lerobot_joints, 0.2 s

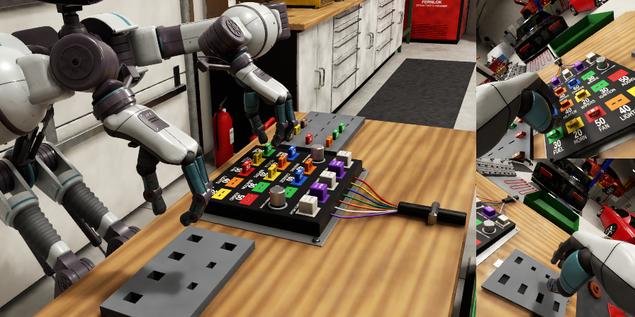R joints 132 66 -79 101 -103 73 -150, 804 -375 142, 0 0 -100, 99 11 0, 37, tips 22 30 153, 33 87 155, 9 86 154. L joints 136 41 -88 120 60 -90 85, 722 68 93, 5 1 -100, -99 -11 -5, 14, tips 20 -41 153, 33 -75 154, 10 -75 154. Torso joints 270. Base. Camera 1289 -916 525, -51 76 -39, 84 54 -4
{"right_j1.pos": 131.9, "right_j2.pos": 65.7, "right_j3.pos": -78.8, "right_j4.pos": 101.3, "right_j5.pos": -103.1, "right_j6.pos": 73.0, "right_j7.pos": -149.5, "right_grip.pos": 31, "right_thumb_x.pos": 21.5, "right_thumb_y.pos": 29.5, "right_thumb_z.pos": 153.1, "right_index_x.pos": 33.4, "right_index_y.pos": 86.7, "right_index_z.pos": 154.5, "right_middle_x.pos": 8.9, "right_middle_y.pos": 86.4, "right_middle_z.pos": 154.5, "left_j1.pos": 136.0, "left_j2.pos": 41.4, "left_j3.pos": -88.5, "left_j4.pos": 120.5, "left_j5.pos": 60.3, "left_j6.pos": -89.9, "left_j7.pos": 84.8, "left_grip.pos": 11, "left_thumb_x.pos": 20.4, "left_thumb_y.pos": -41.1, "left_thumb_z.pos": 153.0, "left_index_x.pos": 32.8, "left_index_y.pos": -75.1, "left_index_z.pos": 154.1, "left_middle_x.pos": 9.7, "left_middle_y.pos": -75.1, "left_middle_z.pos": 154.1, "t1.pos": 269.6, "forward.pos": 0.0, "left.pos": 0.0, "turn_left.pos": 0.0}

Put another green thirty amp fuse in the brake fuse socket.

{"right_j1.pos": 131.9, "right_j2.pos": 65.7, "right_j3.pos": -78.8, "right_j4.pos": 101.3, "right_j5.pos": -103.1, "right_j6.pos": 73.1, "right_j7.pos": -149.5, "right_grip.pos": 31, "right_thumb_x.pos": 21.6, "right_thumb_y.pos": 29.6, "right_thumb_z.pos": 153.3, "right_index_x.pos": 33.4, "right_index_y.pos": 86.4, "right_index_z.pos": 154.5, "right_middle_x.pos": 8.8, "right_middle_y.pos": 86.6, "right_middle_z.pos": 154.6, "left_j1.pos": 135.7, "left_j2.pos": 48.3, "left_j3.pos": -88.1, "left_j4.pos": 120.7, "left_j5.pos": 60.5, "left_j6.pos": -86.4, "left_j7.pos": 78.6, "left_grip.pos": 12, "left_thumb_x.pos": 20.6, "left_thumb_y.pos": -40.8, "left_thumb_z.pos": 153.2, "left_index_x.pos": 33.6, "left_index_y.pos": -75.1, "left_index_z.pos": 154.8, "left_middle_x.pos": 8.7, "left_middle_y.pos": -76.1, "left_middle_z.pos": 154.1, "t1.pos": 269.5, "forward.pos": 0.0, "left.pos": 0.1, "turn_left.pos": 0.0}
